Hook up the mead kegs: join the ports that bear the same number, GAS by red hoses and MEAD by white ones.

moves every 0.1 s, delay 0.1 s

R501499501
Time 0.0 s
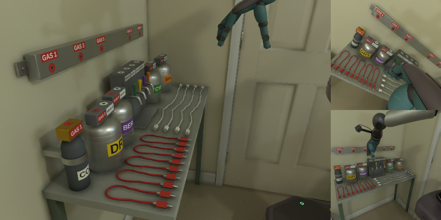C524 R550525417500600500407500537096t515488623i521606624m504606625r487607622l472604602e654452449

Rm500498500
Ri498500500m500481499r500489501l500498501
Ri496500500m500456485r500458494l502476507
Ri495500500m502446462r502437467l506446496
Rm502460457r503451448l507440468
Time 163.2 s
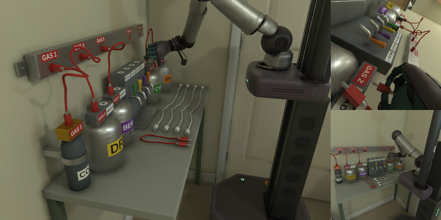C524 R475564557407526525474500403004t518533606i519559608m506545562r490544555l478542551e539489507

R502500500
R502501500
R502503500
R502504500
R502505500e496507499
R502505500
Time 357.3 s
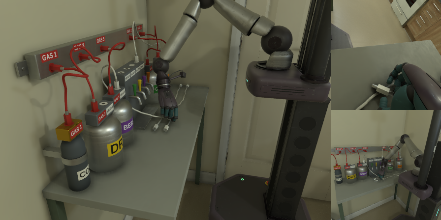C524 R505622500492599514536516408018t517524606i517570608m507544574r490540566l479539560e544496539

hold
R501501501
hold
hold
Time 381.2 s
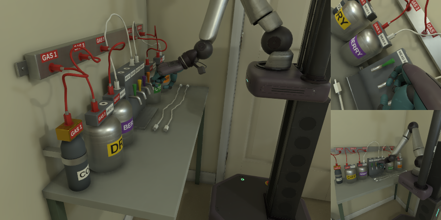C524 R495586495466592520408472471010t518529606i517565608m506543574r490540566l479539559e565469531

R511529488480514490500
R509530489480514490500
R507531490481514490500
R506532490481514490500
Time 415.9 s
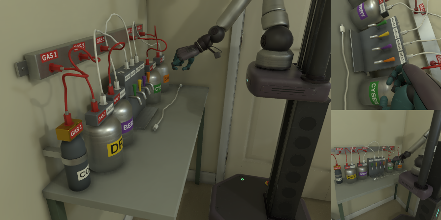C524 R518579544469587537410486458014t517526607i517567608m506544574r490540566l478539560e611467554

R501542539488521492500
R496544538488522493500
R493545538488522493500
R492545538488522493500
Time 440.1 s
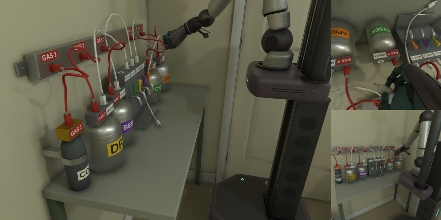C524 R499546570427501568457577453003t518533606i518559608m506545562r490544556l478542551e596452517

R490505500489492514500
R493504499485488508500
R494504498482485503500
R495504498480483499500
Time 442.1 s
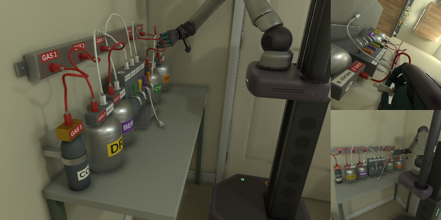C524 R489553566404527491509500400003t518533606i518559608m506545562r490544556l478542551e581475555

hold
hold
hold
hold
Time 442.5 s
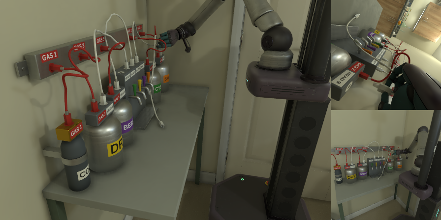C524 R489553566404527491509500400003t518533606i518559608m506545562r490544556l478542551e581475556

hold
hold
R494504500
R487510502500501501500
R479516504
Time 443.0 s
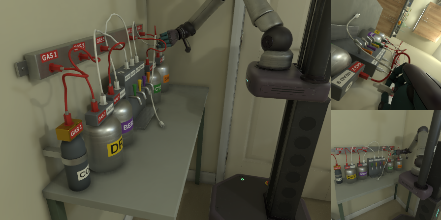C524 R488554566404527491509500400003t518533606i518559608m506545562r490544556l478542551e581475556

R475521505
R478522504500500501500
R483521503
R490517502
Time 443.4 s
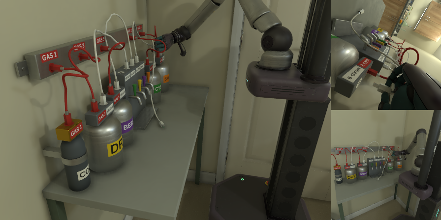C524 R481559568404526492509500400003t518533606i518559608m506545562r490544556l478542551e576481559

R496513500
R499508499
hold
hold
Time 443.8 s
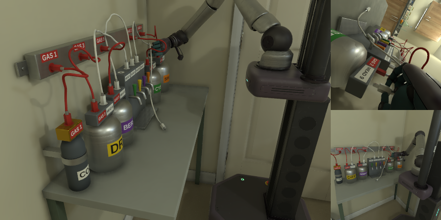C524 R479564568404526492509500400003t518533606i518559608m506545562r490544556l478542551e574486562

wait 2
R501500500
hold
R502502500
R502503500
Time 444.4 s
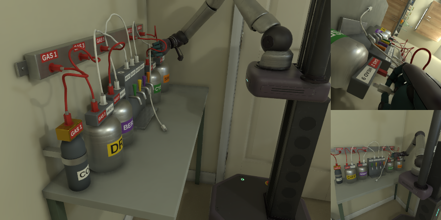C524 R479565568404526492509500400003t518533606i518559608m506545562r490544556l478542551e574486562

R502504500
R501505500
R501505500
hold
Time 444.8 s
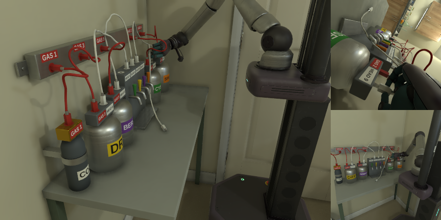C524 R479566569404526492508500400003t518533606i518559608m506545562r490544556l478542551e574487562

R501502499
Rt502511494i502488494l501500500
Rt503513493i503486493
Rt503515491i503484491
Rt503518489i504483489
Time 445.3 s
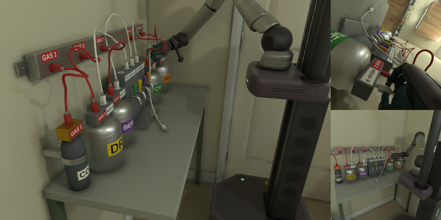C524 R479567569404526492508500400003t517534606i518559608m506545562r490544556l478542551e573487563

Rt503520488i504481488
Rt504521486i504479486
R501501500t505525483i506476483
R501502501t505526482i506475482
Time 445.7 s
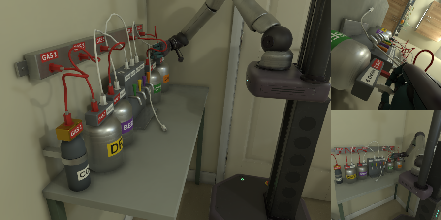C524 R479567568404526492509500400003t518534606i519558608m506545562r490544556l478542551e573487563

R501504502t505527481i506474481
R501506503
R501508504501500500500
R501511504
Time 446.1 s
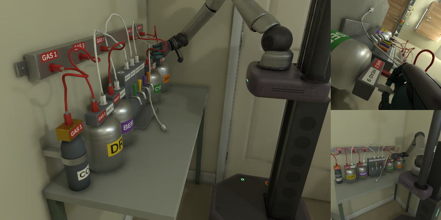C524 R479568569404526492509500400002t518535605i518559608m506545562r490544556l478542551e573488563

R501511504
R501512504
R501511504
Rt504525483i507473480
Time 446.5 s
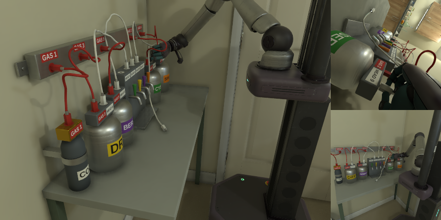C524 R479569569404525491509500400002t517536605i518559608m506545562r490544556l478542551e572489564

hold
hold
hold
hold
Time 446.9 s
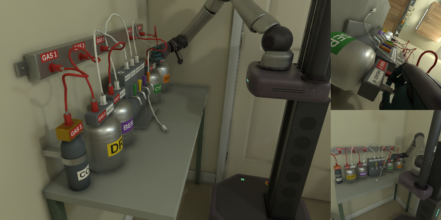C524 R479570569404526491509500400001t517536605i518560608m506545562r490544556l478542551e572490564

R501505503t501509495i503486493
R502504502t500499500i500499500
R502503501t500501500
R502501499
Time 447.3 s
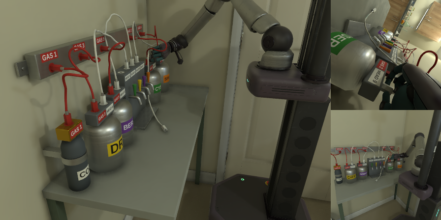C524 R479570570404526492509500400003t516535605i519562609m506545562r490544556l478542551e572490564

Rt501501501i500495498m500499511r500497510l501497508
R501498498i501495497m500499509r500497508l501497507
R501498498m500500505r500499504l500499504
R501497498t501502499m500500499l500501499
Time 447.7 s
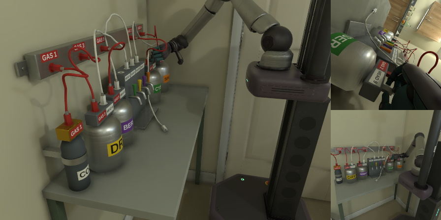C524 R479571569404526492508500400003t517535606i518562609m506544570r490541563l479539557e572490564

R501497498r500500498
R501496498
R501496498
hold
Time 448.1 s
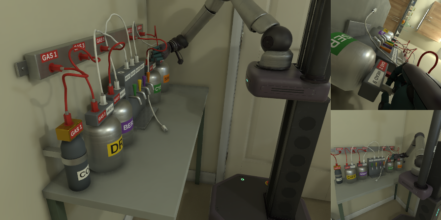C524 R479570569404526492508500400003t518534606i518561608m506543569r490541562l479540556e573489564

hold
R501498498
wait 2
R501499499t499502499i500498499
Rt500501500i500501500
Rt500498500i500502500
Rt500496501i500504500
Rt499493501i499506500m500500501r500500501l500500501
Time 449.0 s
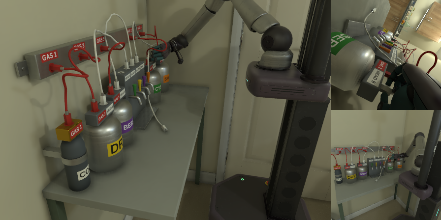C524 R479570569404526492509500400006t519532606i518563608m506543569r490541562l479540556e573489564

Rm500500503r500500502l500500502
Rt499497499m500500504r500499503l500499503
Ri500500499m500500504r500500502
Rr500500502
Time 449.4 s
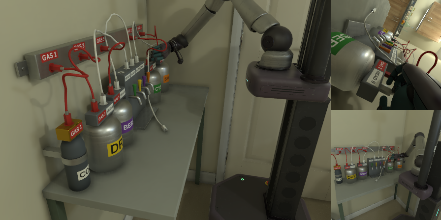C524 R479570569404526492509500400014t518526606i517568608m506543572r490540564l478540558e573489563

Rl500500501
R502499500
R503499500
R509497500m500501501
R518495499499501500500
R528494493497503498500
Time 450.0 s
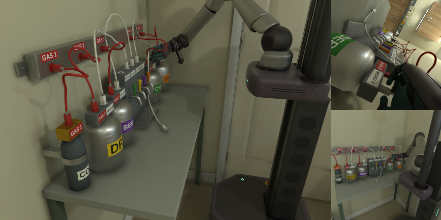C524 R480569569404526492509500400014t518526606i517567607m506544574r490541565l478539559e573489563

R534494481495505495500
R537495467491509491500
R537497453488511488500
R536499444486514486500
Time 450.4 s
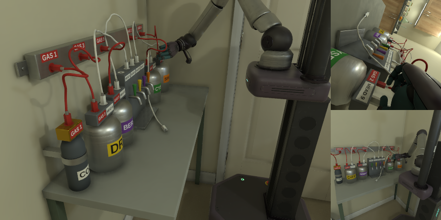C524 R490568563405531496502494400014t518526606i517568607m506544575r490541565l478539559e578482561

R536500439485515486500e515466469
R534501438485515485500
R531503439485515485500
R523508441485515484500
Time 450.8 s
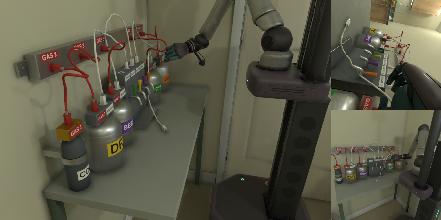C524 R500569545410544505484479404014t518526606i517568607m506544575r490541565l478539559e583472552

R513515444485514483500
R503521447485514482500
R497526450486514482500
R494528451486514482500
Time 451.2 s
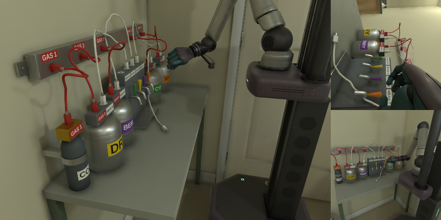C524 R504574528421560510465468412014t518526606i517568607m506544575r490541565l478539559e583467545

R493529451486513482500
R492529451486513482500
R492529451487513481500
R492529451487514481500
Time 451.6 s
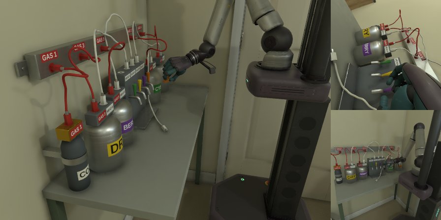C524 R501584514435576509447464424014t518526606i517568607m506544575r490541565l478539559e575469543

R493529452487514481500
R493529456487513481500
R494527463486512481500
R495525471486511480500
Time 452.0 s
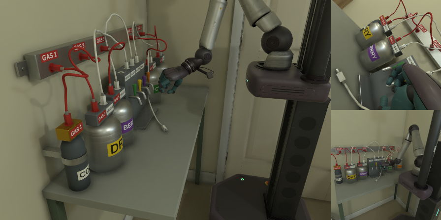C524 R499593499453588506429466438014t518526606i517568607m506544575r490541565l478539559e564473539

R496524478487509479500
R497523483487508479500
R497523486487508478500
R497522487486508478500
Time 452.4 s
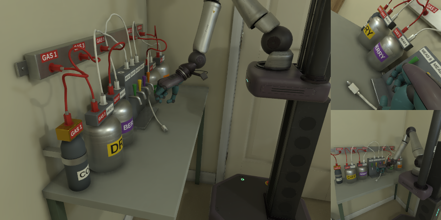C524 R498601492473596496417475450014t518526606i517568607m506544575r490541565l478539559e558478538

R497522487486508478500
R498522487487508479500
R498522487487508479500
R498520488488507481500
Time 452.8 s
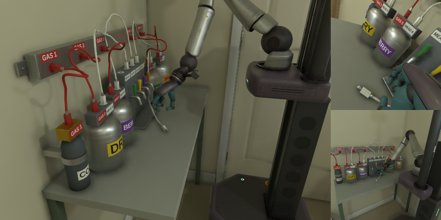C524 R497609487495598482409488460014t518526606i517568607m506544575r490541565l478539559e555485544

R499516491490505485500
R499511494493504490500
R500506497496502494500
hold
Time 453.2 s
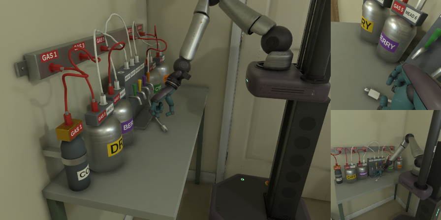C524 R497614484509596472406499466014t518526606i517568607m506544575r490541565l478539559e552494549

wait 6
R501500501
hold
hold
R503507498t500499500i500501500
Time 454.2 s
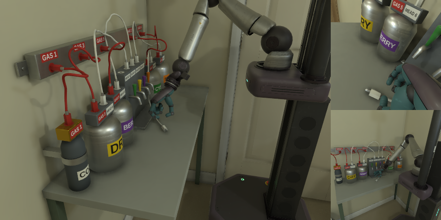C524 R497614484511595471406500467014t518526606i517568607m506544575r490541565l478539559e552495550

R505515494
R506523491
R505526491
R504524494
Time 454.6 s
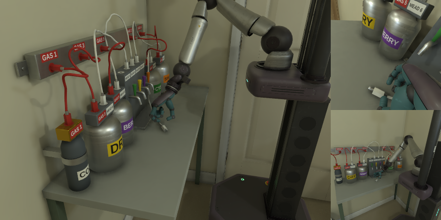C524 R498619482511595471406500467016t518526606i517568607m506544575r490541565l478539559e549498549

R503521497
R502516499
R502512500
hold
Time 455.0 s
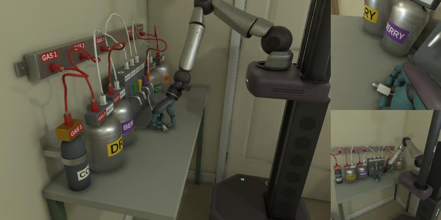C524 R499625481511595471406500467016t518526606i517568607m506544575r490541565l478539559e545503548

hold
Rt499500501m500499500
hold
hold
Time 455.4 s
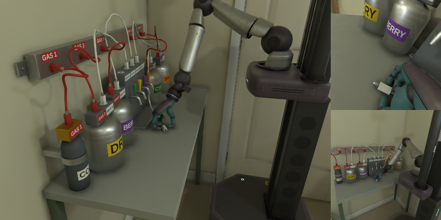C524 R499627481511595471406500467015t518526606i517568607m506544574r490541565l478539559e545505548

Rt500505500i501496500
hold
Ri500496500
R500501500500500501500i500496500
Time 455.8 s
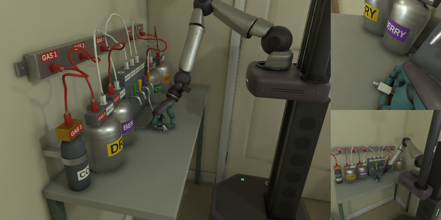C524 R499627481511595471406500467010t518529606i518565607m506543574r490541565l478539559e545504548

Ri500496501
Rt499502501i500496501
Rt499503500i500495500
R502501500t500502499i501497498m500501499
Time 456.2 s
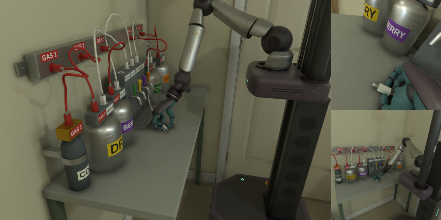C524 R498626481510595471406500467007t518531606i518562608m506543574r490541565l478539559e545505548

Rt500506497i501494496m500500497r500500497l501500498
Rt501509496i502491495m500500497
Rm500500497r500500497l501500497
Rt501510496i502491496m500500497r500500497
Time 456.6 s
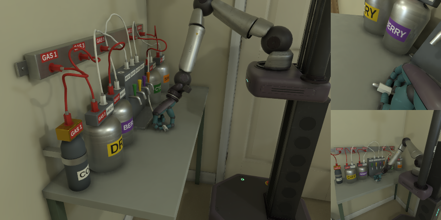C524 R499627481510595471406500467004t518532605i519560606m506543571r490541563l479539558e545505548

Rm500500497l501500498
Ri501491497m500500497r500500497l500500498
Rm500500497l500500498
Rm500500497r499500497l500500498
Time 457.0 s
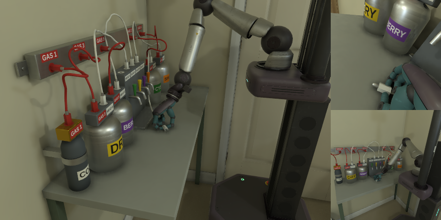C524 R499627481510595471406500467003t518533605i519560607m506543567r491540560l479539555e545505548

R500498500
R500494500m500501497r500501498l500501498
R500486500
R501475500t500507497i501493497
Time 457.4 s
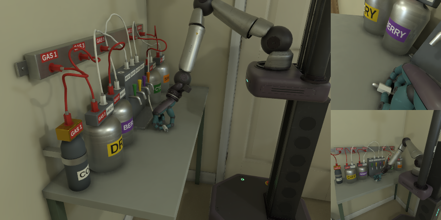C524 R499626481510595471406500467004t518533606i518560607m506544564r490541557l479540552e545504548

R501470500t500503498i500496499m500501499r499501499l500501499
R502471500
R501478500r500501499l500501499
Ri501495498r500502499
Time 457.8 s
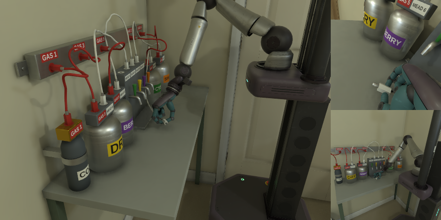C524 R499618481510595471406500467005t518533606i518560608m506545563r490542556l478541551e548498547

hold
hold
hold
R509500507500497503500
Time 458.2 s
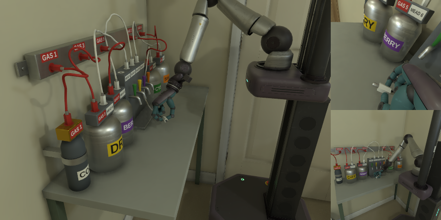C524 R499616481510595471406500467005t518533606i518560608m506545563r490543555l478542551e550495547

R518502514500493506500t501507496i501493496m500500501r500500501
R530504522500488510500t501509495i502490495
R537504527501485513500t501510495
R540504531501485514500i502490496
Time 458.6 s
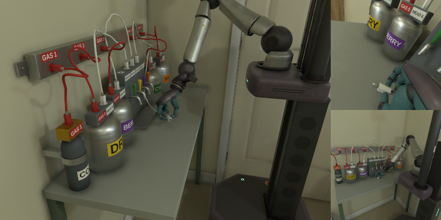C524 R504617485506596472409494459004t518533606i519559607m506545563r490543556l478542551e553498554

R540503533502487512500t501511495m500500499r500500499e549521552
R537502538505493507500e545505536
R534500543508499501500e537486517
R531499548510505496500e527469500
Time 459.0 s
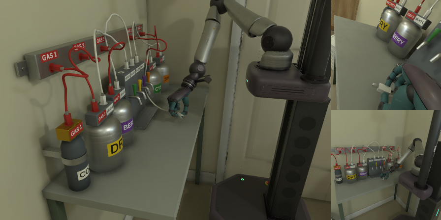C524 R516618495498597476416486448004t518533606i519559608m506545563r490543556l478542551e567504569

R529497551511508492500e521459489
R525494553512509490500e520457484
R521491554513509490500t502512494i502489495e522459484
R516488555513507490500
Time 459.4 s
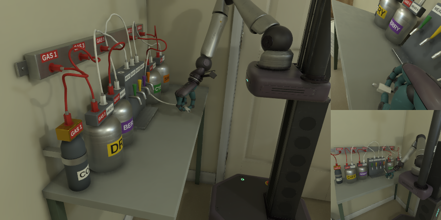C524 R525617511504599487411498454004t518533606i519559608m506545562r490543556l478542551e575494569

R512485555512505490500t502511494i501490495
R508480552512502492500
R505474547512499494500
R500463536511495499500
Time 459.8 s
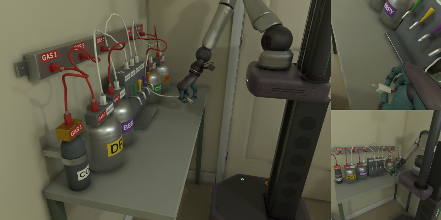C524 R529612528514599499410512459004t518533606i520559608m506545562r490543556l478542551e584484566

R496453526511492504500
R492444516510488508500
R491440510510486510500
R489438506509485511500t502513493i500488494e555491498
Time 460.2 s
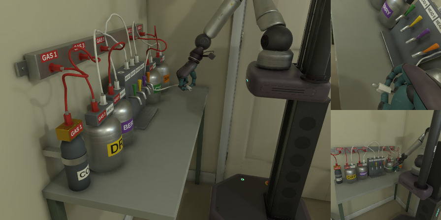C524 R528598537510599512413514453004t518533606i520559608m506545562r490543556l478542551e597476563

R490440505509485512500t502515491i501486492
R491449504507487510500t503518490i503485491
R494461503505490508500t503519489i504483490
R496476502503494505500t503521487i504481488
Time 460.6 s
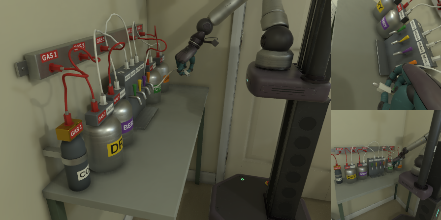C524 R524581539496598521420510441003t519534606i519559608m506545562r490543556l478542551e613474562

Rt503522486
hold
Ri504481488
hold
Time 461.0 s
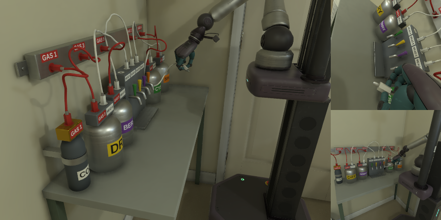C524 R523576539492597523422509438003t519534605i518559607m506545562r490543556l478542551e618474562

hold
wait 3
R500500498
hold
hold
